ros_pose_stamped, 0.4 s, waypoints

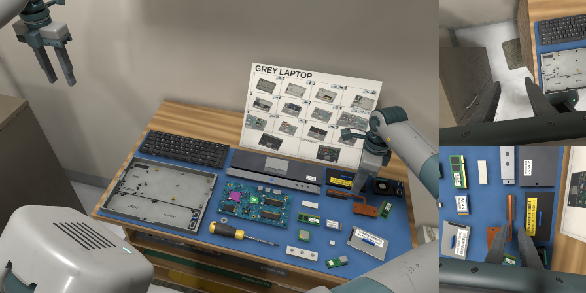R 594 -540 888, 0 1 -100, 94 -33 -1, 24. L 698 338 1154, 0 -1 -100, -19 -98 1, 52. Base. Camera -56 -180 1696, 69 6 -72, 8 -100 0
right_pose: {position: {x: 0.5943, y: -0.5398, z: 0.8882}, orientation: {x: -0.817, y: -0.577, z: -0.001, w: 0.006}}
right_gripper: {position: 0.0237}
left_pose: {position: {x: 0.6982, y: 0.3378, z: 1.1544}, orientation: {x: 0.996, y: -0.095, z: -0.001, w: 0.003}}
left_gripper: {position: 0.0516}
base: {forward: 0.0000, left: 0.0000, turn_left: 0.000}

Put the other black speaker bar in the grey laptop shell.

right_pose: {position: {x: 0.6382, y: -0.7025, z: 0.8788}, orientation: {x: -0.831, y: -0.557, z: 0.000, w: -0.001}}
left_pose: {position: {x: 0.6982, y: 0.3377, z: 1.1545}, orientation: {x: 0.996, y: -0.095, z: -0.001, w: 0.003}}
base: {forward: 0.0000, left: 0.0001, turn_left: 0.000}
